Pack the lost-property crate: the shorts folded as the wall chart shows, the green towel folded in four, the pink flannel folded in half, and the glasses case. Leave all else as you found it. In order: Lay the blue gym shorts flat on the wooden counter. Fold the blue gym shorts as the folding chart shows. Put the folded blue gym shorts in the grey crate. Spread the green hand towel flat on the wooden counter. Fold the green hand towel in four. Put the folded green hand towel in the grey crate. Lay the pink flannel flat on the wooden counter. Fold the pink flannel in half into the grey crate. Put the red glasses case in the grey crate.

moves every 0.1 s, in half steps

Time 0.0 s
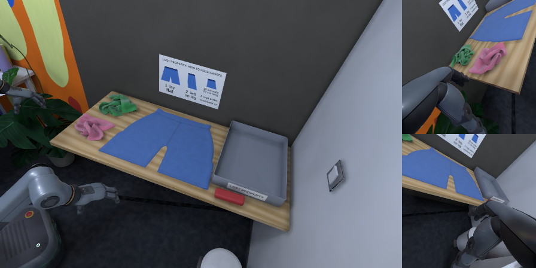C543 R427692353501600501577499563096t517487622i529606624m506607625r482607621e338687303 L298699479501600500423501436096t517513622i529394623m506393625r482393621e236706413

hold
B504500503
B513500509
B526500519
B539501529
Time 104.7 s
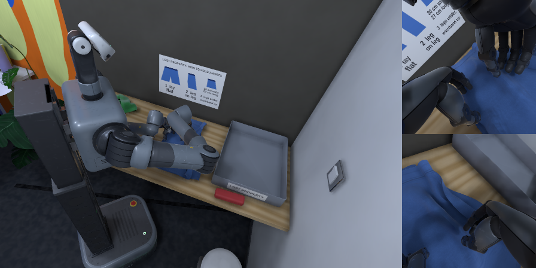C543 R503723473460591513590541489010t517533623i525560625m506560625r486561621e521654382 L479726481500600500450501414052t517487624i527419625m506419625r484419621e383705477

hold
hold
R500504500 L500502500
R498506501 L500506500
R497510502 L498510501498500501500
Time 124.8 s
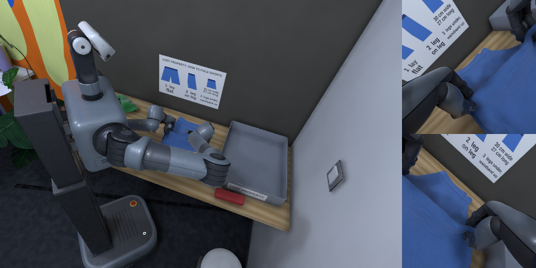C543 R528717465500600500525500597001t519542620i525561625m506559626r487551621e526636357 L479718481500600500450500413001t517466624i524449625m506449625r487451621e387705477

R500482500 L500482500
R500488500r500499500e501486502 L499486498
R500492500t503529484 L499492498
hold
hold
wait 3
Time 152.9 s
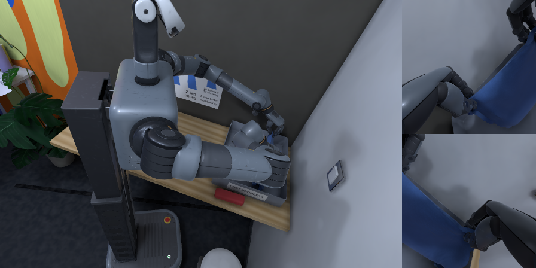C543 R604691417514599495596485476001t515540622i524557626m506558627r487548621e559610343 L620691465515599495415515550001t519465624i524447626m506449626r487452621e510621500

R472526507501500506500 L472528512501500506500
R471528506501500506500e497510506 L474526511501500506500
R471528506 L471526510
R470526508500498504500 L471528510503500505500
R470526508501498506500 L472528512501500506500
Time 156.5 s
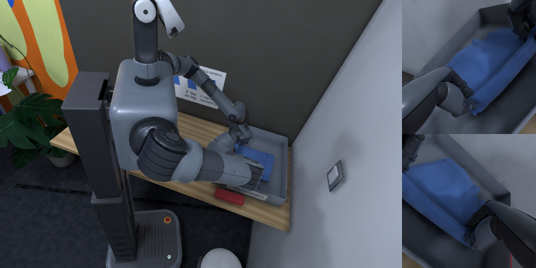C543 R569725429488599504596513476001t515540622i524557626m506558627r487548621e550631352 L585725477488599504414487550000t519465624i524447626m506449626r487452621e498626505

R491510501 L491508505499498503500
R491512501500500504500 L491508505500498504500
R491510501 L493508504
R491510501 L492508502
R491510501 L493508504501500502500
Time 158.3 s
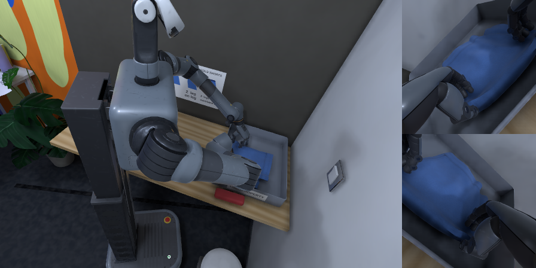C543 R566728429484599504596516476035t517521623i526573624m506573624r485571621e549633353 L581728479485599505414484549034t517479624i526427625m506429624r486432621e497627505

Rr500502500 Li500500499m500498500
Ri500499500 Lt500498500i500502500
Ri500501500
Rt500506500i500498500m500499500r500495500
Rt501512498i500495499m500497499
Rt501517497i499491499m500495499
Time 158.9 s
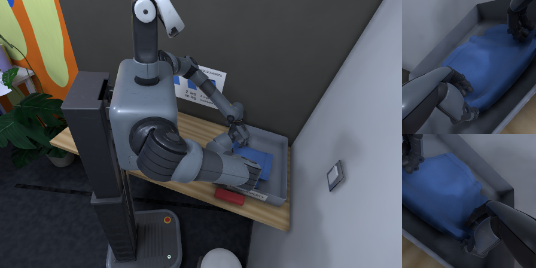C543 R566728430484599504596516476025t517529622i526570624m506571624r486568621e549633353 L581728478485599505414484549035t517479624i526428625m506427625r485428621e497627505

Rt501512497r500498500
Rt499490502i500504501m500502501r500504500
Rm500504501
hold
Rr500502500
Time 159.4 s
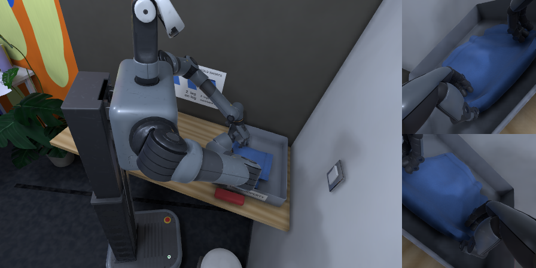C543 R566728430484599504596516476033t517522623i526572625m506572624r485572621e549633353 L581728478485599505414484549035t517479624i526428625m506427625r485428621e497627505

hold
hold
R500490500 L502490499
R502480499 L502480499
R502468499 L502466499
R503458498e517474490 L502456499
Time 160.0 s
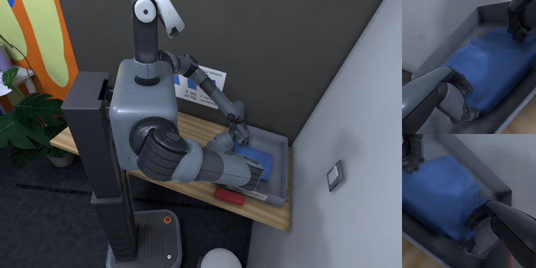C543 R566725429484599504596516476034t517522624i526572625m506572624r485573621e550631352 L582725478485599505414484549035t517479624i526428625m506427625r485428621e496625506

R503448498e519468489 L502446499
R502442499500498496500e518468487 L502442499499498498500
R500438500498496492500e515468491 L499440498498496492500
R499438498496494489500e513468495 L498440497496494486500
R498438497496492486500e513468495 L495440496495494484500
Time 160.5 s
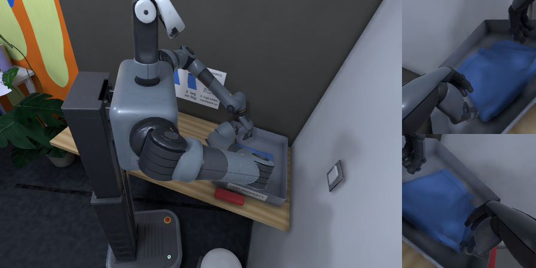C543 R567708429490599503597511478034t517522624i526572625m506572624r485573621e554622349 L582709478490599503412490547035t517479624i526428625m506427625r485428621e491617511

R497440495495492484500e512468497 L497438495494492485500
R499440494495494484500e511468498 L496440493495492487500
R497442495496494486500e509468499 L497440490496494486500
R497448495497494488500 L495448491496494486500
R497454495496496489500 L495454491496494489500
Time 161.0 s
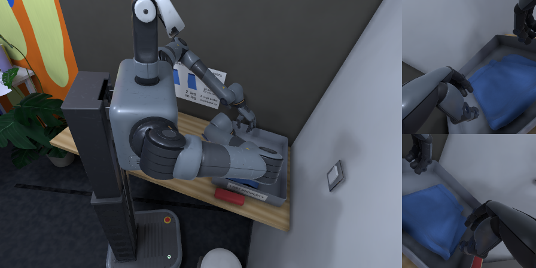C543 R566693428503600499599497484034t517522624i526572625m506572624r485573621e557614348 L582693475504600499409504541035t517479624i526428625m506427625r485428621e482609515

R497466495497496490500 L496466493498496492500
R498476497 L497476495499498494500
R499488498499498498500 L501488497
R500496500
hold
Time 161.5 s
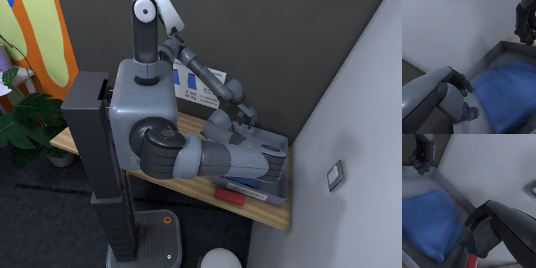C543 R566687427508600498599492487034t517522624i526572625m506572624r485573621e558611347 L582687474508600498408509539035t517479624i526428625m506427625r485428621e479607516

hold
hold
B496500500
B488500500
B478500499
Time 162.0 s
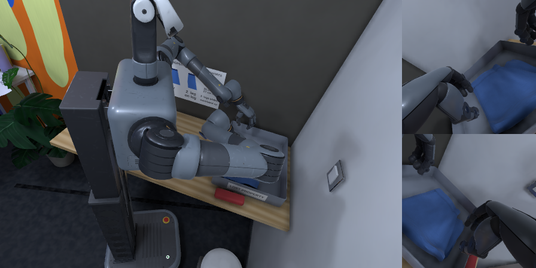C543 R564688427508600498599492487034t517522624i526572625m506572624r485573621e556611347 L579688474508600498408508539035t517479624i526428625m506427625r485428621e476607515

B470500499
L490494499 B462500498
B455500498
B448500498
B443500499
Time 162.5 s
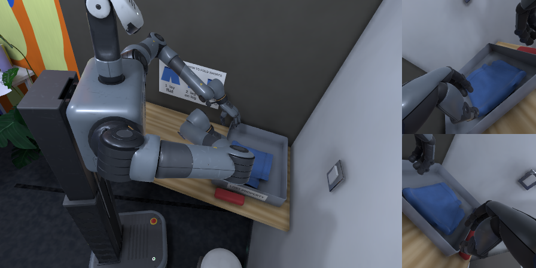C543 R543687423508600498599492487034t517522624i526572625m506572624r485573621e535611344 L558687471508600498408508539035t517479624i526428625m506427625r485428621e455607512

B438500500
B435500500
B432500500
B430500501
B429500501
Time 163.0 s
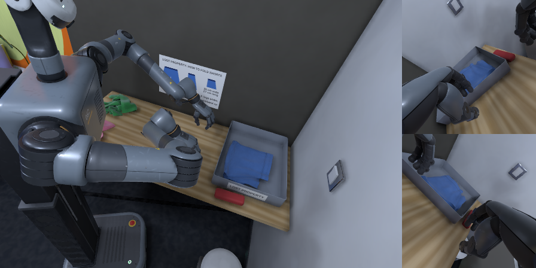C543 R503687417508600498599492487034t517522624i526572625m506572624r485573621e500611339 L519687465508600498408508539035t517479624i526428625m506427625r485428621e420607506

B430500501
B432500501
B435500501
B439500501
B444500501
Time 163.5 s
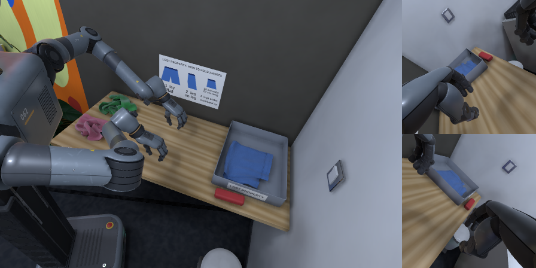C543 R471687412508600498599492488034t517522624i526572625m506572624r485573621e464611333 L486687460508600498408509539035t517479624i526428625m506427625r485428621e384607500

B449500501
B456500501
B464500500
B472500500
B480500500
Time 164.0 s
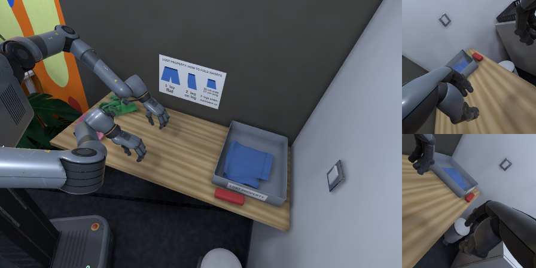C543 R448687409508600498599491488034t517522624i526572625m506572624r485573621e442611330 L463687456509600498408509538035t517479624i526428625m506427625r485428621e362607497

B489500500
B498500502
B502500508
B505500517
B506501526
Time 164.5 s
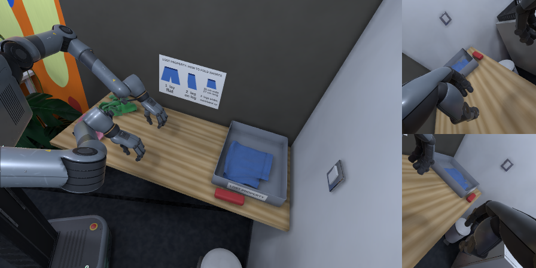C543 R447687410508600498599492489034t517522624i526572625m506572624r485573621e441611331 L462687458508600498407508537035t517479624i526428625m506427625r485428621e358607497

B508501534
L495500503 B510501541
R498500504 B513501548
L501500502 B515501554
B516501560
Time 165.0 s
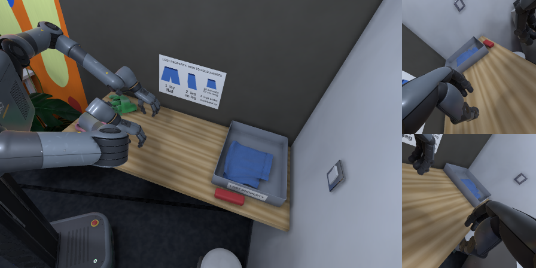C543 R444687431508600500599492507034t517522624i526572625m506572624r485573621e451611349 L449687481508600499402508520035t517479624i526428625m506427625r485428621e342607500

B517501565
L497500502 B518502570
B520502574
B521502577
B521502579
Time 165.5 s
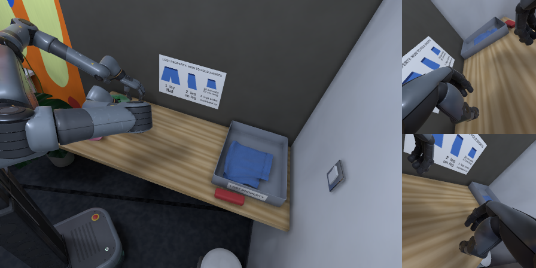C543 R434687457508600502595492531034t517522624i526572625m506572624r485573621e462611383 L427687507508600501400508495035t517479624i526428625m506427625r485428621e317607499

B522502582
L499500498500498500500 B522502583
B522502582
B522502582
B522502580
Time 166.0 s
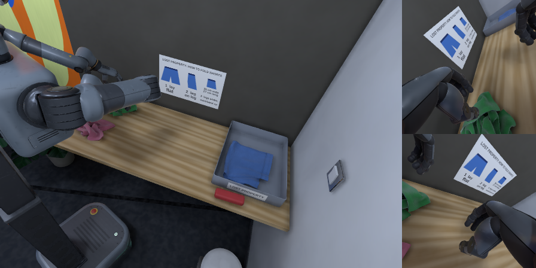C543 R413687486507600504580492559034t517522624i526572625m506572624r485573621e462611424 L391687531507600504407508464035t517479624i526428625m506427625r485428621e288607489

L500498500 B521502578
B520502574
B519502571
B518502566
B516502560
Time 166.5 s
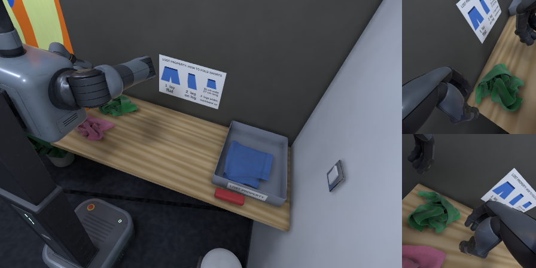C543 R387687505506600506561492579034t517522624i526572625m506572624r485573621e452611459 L353687543506600506421508440035t517479624i526428625m506427625r485428621e267607474

L502500499 B514502554
B513502548
B511502541
L502498499 B509501533
R502500499 B507501526
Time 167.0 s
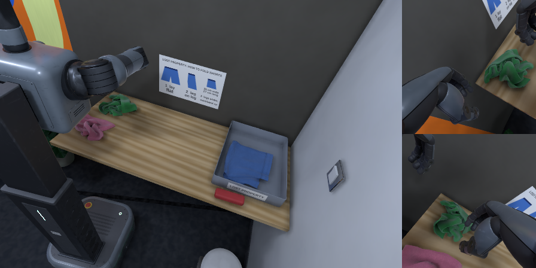C543 R369687513505600507546492588034t517522624i526572625m506572624r485573621e441611479 L329687544505600507432508427035t517479624i526428625m506427625r485428621e256607462

L503498498500502500500 B505501519
B502501512
R503498498 L503500501
R503498498
hold
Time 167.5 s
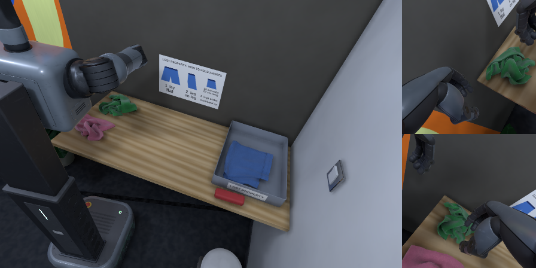C543 R365687514505600507543492590034t517522624i526572625m506572624r485573621e438611482 L325687544505600507434508425035t517479624i526428625m506427625r485428621e254607459

hold
hold
hold
hold
hold
R513500499502498499500t500498500i500502500m500502500r500502500 L509500504500498500500t500502500i500498500m500498500r500498500 B500500500
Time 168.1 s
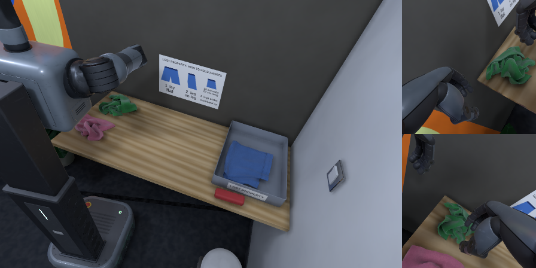C543 R365687514505600507543492590034t517522624i526572625m506572624r485573621e438611483 L325687544505600507434508425035t517479624i526428625m506427625r485428621e254607459

R527502498504494500500t500493500i501507500m500506500r499506500 L521502511502496499500t500505500i500495500m500496500r500495500
R541506499509490499500 L533504517502494499500
R556508500511486498500 L543506521502490499500t500503500
R567510500512484497500i500501500e560478488 L550508526502488499500
R573512498512482497500e563474484 L554512529502488499500
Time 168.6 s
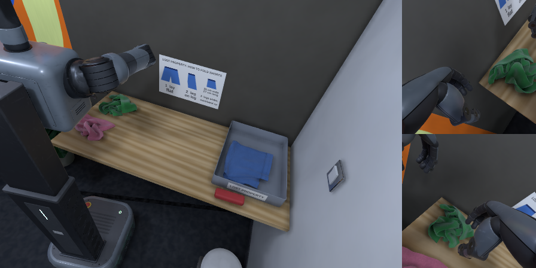C543 R377689514505599516533484593047t517515624i526579625m506578624r485578621e449608481 L334689549505600508440510421044t517483624i526423625m506423625r485423621e258617463

R572516499514482496500e559480482 L553514531503488498500
R567518500514482496500e555484479 L552516530503486498500
R559518502514482496500 L550516526503486498500
R553520503514480496500 L548518525503488498500
R547522505514480496500 L545522525503488498500
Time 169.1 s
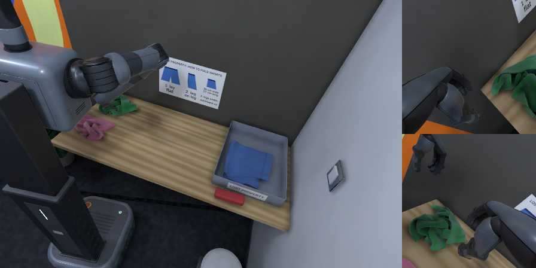C543 R394693515504596529516471594047t516515624i526578625m506578624r485579621e463604475 L348693557506599511450512414044t517483624i526423625m506423625r485423621e269631470

R542522508515482498500e535510477 L542522524503488498500
R534524510516482500500e538526470 L538522524502488499500
R528526512516482500500e536532470 L535524524499490498500
R523528512517482501500e530538468 L534526522500492500500
R521530511518482503500e527540468 L534528522498494501500
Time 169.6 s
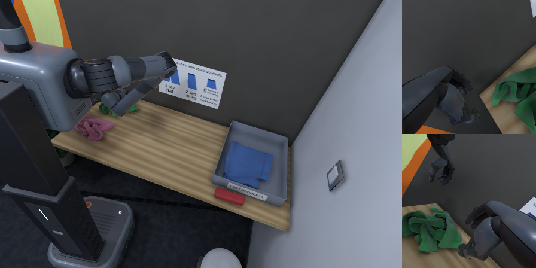C543 R402699518500591542501458591047t516515624i526578625m506578624r485579621e473611468 L357699563506599511458513410044t517483624i526423625m506423625r485423621e281640475

R521532511518482503500e525540467 L533532520498494501500
R519536512518482503500e518542468 L531534521498494501500
R519538512521482504500e512546470 L530536519498494501500
R516540511521480504500e507544473 L527538519498494501500
R513542511518480503500e501542478 L525542518498492501500
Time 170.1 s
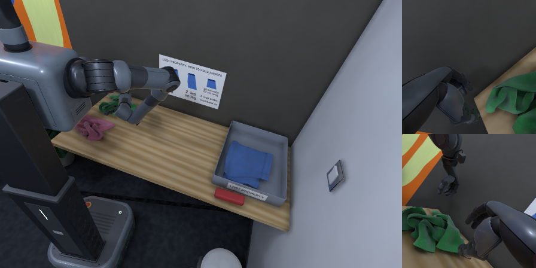C543 R407708522489582556487443581047t516515624i526578625m506578624r485579621e477622459 L365708568504599510463510408044t517483624i526423625m506423625r485423621e295644479

R512544512518482503500e492538486 L522544517500492500500
R510542508515484503500e488536491 L518540515500494500500
R507536508514484504500e488536488 L514534512498496501500
R504528507511488503500 L510528508498496501500
R502520503507492500500 L508520505
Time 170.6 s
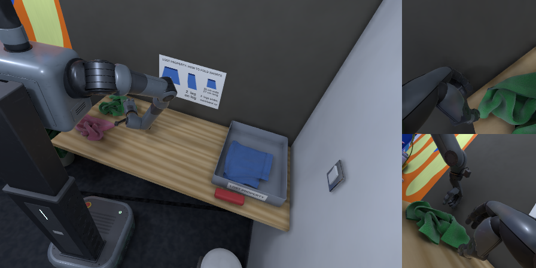C543 R410720525477572565477431568047t516515624i526578625m506578624r485579621e474632456 L371720573503600508469508405044t517483624i526423625m506423625r485423621e306647480

R501508502504496500500
hold
hold
L500500500
hold
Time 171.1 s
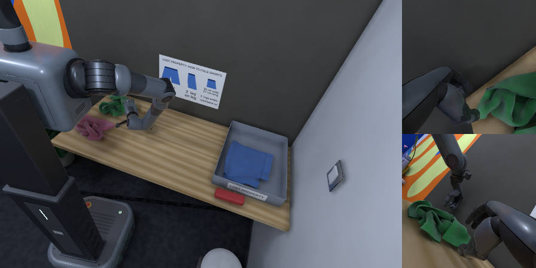C543 R410721525476571566475429566047t516515624i526578625m506578624r485579621e473633457 L371721573503600508469509405044t517483624i526423625m506423625r485423621e308648480

Rt500498500i500503500m500503500r500503500
R498500504t500492500i501508500m500509500r499508500 L500502500
R495500508500502500500t500492500i501508500r499508500 L500504500
R491500512 L502506499
R489502513500502500500 L502510499
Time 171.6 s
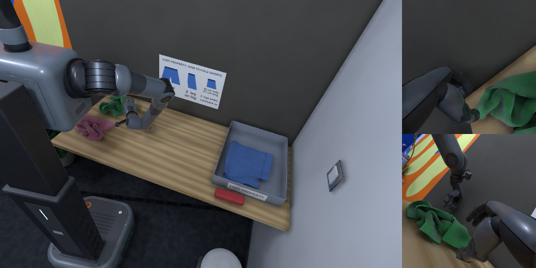C543 R408721527476571567476429567063t516507624i527587625m506587624r484587621e472633457 L371722573503600508469509405044t517483624i526423625m506423625r485423621e308648480

R489502516500504500500 L502512499
R489504516 L500514500
R490504518500504500500 L502514499
R490506518 L501516497
R489506516500504500500 L502516499
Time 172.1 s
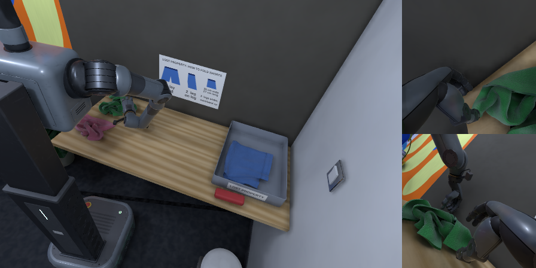C543 R406722532478571567478429567063t516507624i527587625m506587624r484587621e469636458 L372726572503600508469509405044t517483624i526423625m506423625r485423621e311649480

R492506514 L500516500
R495508515500502500500 L500514500
R495510515500502500500 L500516500
R495512512 L500516500
R495512508 L500512500
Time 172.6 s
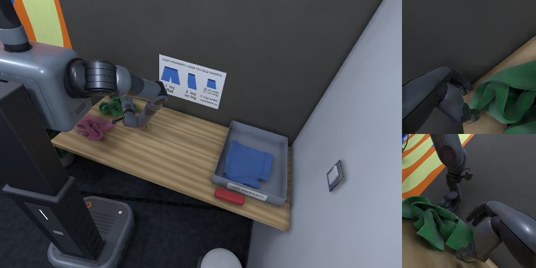C543 R404725536480571568480429568063t516507624i527587625m506587624r484587621e465639459 L372730573503600508469509405044t517483624i526423625m506423625r485423621e314650479

R499510505 L500510500
R499508505 L502508499
hold
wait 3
R500502500
R500504500
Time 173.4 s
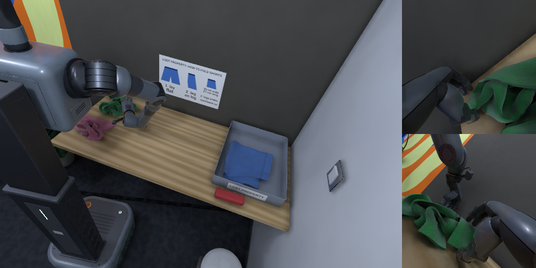C543 R404726536480571568480429568063t516507624i527587625m506587624r484587621e463640459 L372732573503600508469509405044t517483624i526423625m506423625r485423621e315650479

hold
R499502498
R499502498
R500502500
R500504500
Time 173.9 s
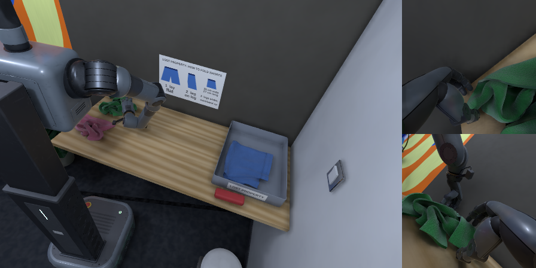C543 R404727536480571568480429568063t516507624i527587625m506587624r484587621e463641459 L372732573503600508469509405044t517483624i526423625m506423625r485423621e315650479

hold
R500498500t501498500
hold
hold
R500500500t500499500
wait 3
R499500503
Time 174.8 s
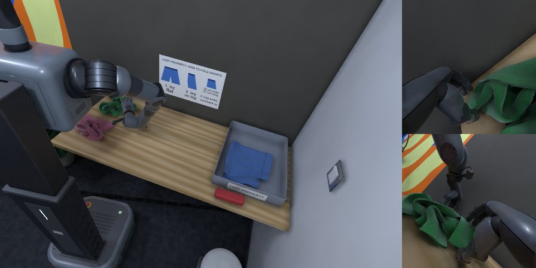C543 R404727536480571568480429568064t517507624i527587625m506587624r484587621e463641459 L372732573503600508469509405044t517483624i526423625m506423625r485423621e315650479

R499500505
R498500508
R498500508
R496500509t499499500
R496500509
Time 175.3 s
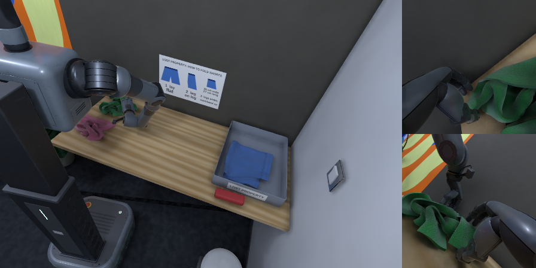C543 R403727538480571568480429568064t517506624i527587625m506587624r484587621e462641459 L372732573503600508469509405044t517483624i526423625m506423625r485423621e315650479

R496500509
R499500510t500499500
R499500510
R498500508
R496500509
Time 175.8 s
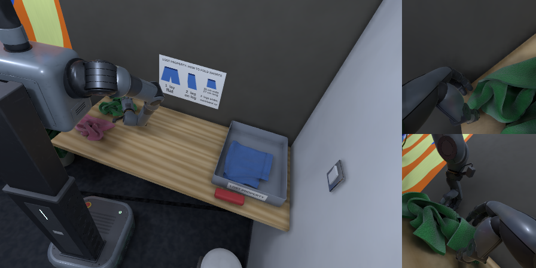C543 R403727541480571568480429568064t516506624i527587625m506587624r484587621e460641460 L372732573503600508469509405044t517483624i526423625m506423625r485423621e315650479

R496500509
R497500506
R498500504t501499500
R499500503
hold
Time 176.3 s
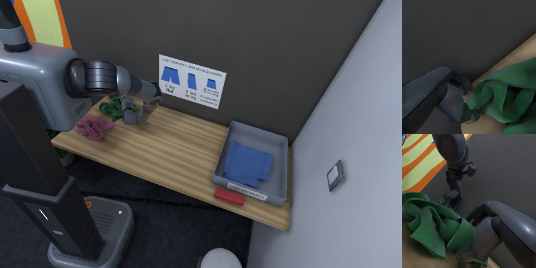C543 R402727542480571568480429568064t517506624i527587625m506587624r484587621e459642461 L372732573503600508469509405044t517483624i526423625m506423625r485423621e315650479

hold
R502498496
R507496491
R511492487t500501500 L500502500
R513488483500502500500
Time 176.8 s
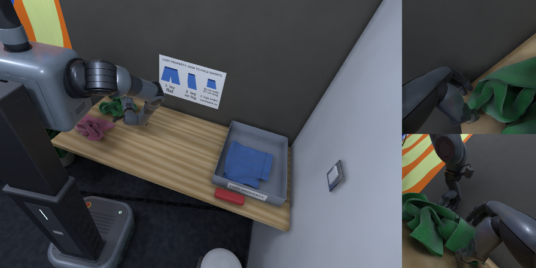C543 R404726540480571568480429568065t517506624i527587625m506587624r484587621e461641460 L372732573503600508469509405044t517483624i526423625m506423625r485423621e315650479

R516484479
R518482475500502500500 L499502498
R520482474500502500500
R520482474500504500500 L499502498
R518482475 L500502500
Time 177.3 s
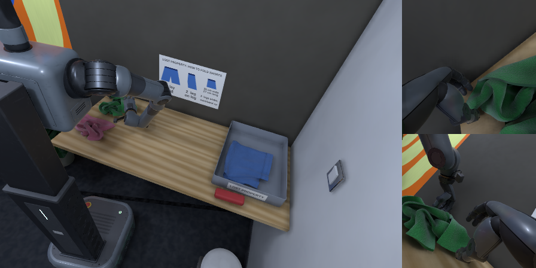C543 R408721534482571568481430568064t517506624i527587625m506587624r484587621e469637457 L372732572503600508469509405044t517483624i526423625m506423625r485423621e316650479

R518482475501502502500 L499504498
R516484476e519484493
R514488480500502500500e516486495
R511490487 L500502500
R506494490
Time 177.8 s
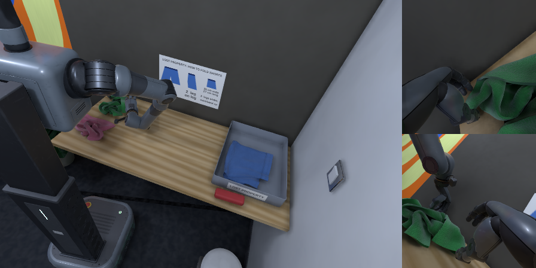C543 R412717529483571568483429569064t517506624i527587625m506587624r484587621e475633455 L372733572503600508469509405044t517483624i526423625m506423625r485423621e316651479

R504496495
hold
hold
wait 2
L500502500
L500504500
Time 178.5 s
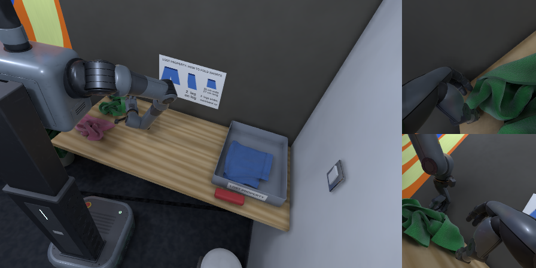C543 R413717528483571569483429569064t517506624i527587625m506587624r484587621e475633454 L372733572503600508469509405044t517483624i526423625m506423625r485423621e316651479

L500504500
L500504500
L500504500
L500504500
L500504500
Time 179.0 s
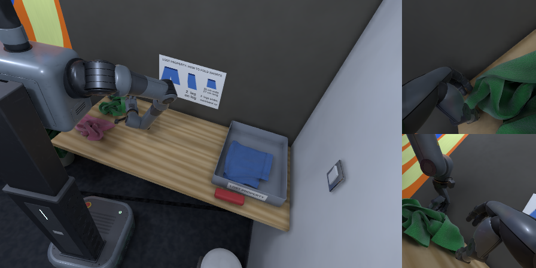C543 R413717528483571569483429569064t517506624i527587625m506587624r484587621e475633454 L372735572503600508469509405044t517483624i526423625m506423625r485423621e317651479

L500504500
hold
hold
Lt500496500i500503500m500503500r500502500
Lt500494500i500505500m500505500r500505500
Lm500505500
